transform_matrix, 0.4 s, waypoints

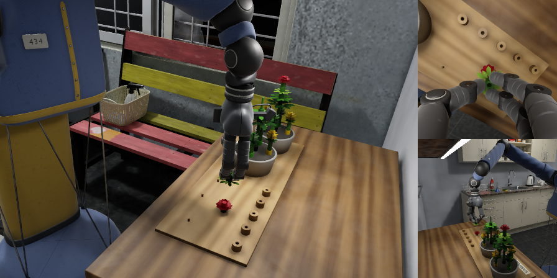R 825 55 127, 0 0 -100, 73 -68 0, 2, tips 0 -14 176, 15 12 178, -15 8 177. Base. Camera 1231 -528 571, -56 69 -46, 75 66 8
matrix: 0.682 0.731 0.003 0.825 0.731 -0.682 -0.002 0.055 0.001 0.004 -1.000 0.127; gripper: 0.002; thumb: 0.000 -0.014 0.176; index: 0.015 0.012 0.178; middle: -0.015 0.008 0.177
base: 0.000 0.000 0.000

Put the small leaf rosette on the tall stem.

matrix: 0.682 0.731 -0.001 0.777 0.731 -0.682 -0.001 0.172 -0.001 0.000 -1.000 0.229; gripper: 0.000; thumb: 0.000 -0.012 0.175; index: 0.015 0.010 0.177; middle: -0.015 0.006 0.176
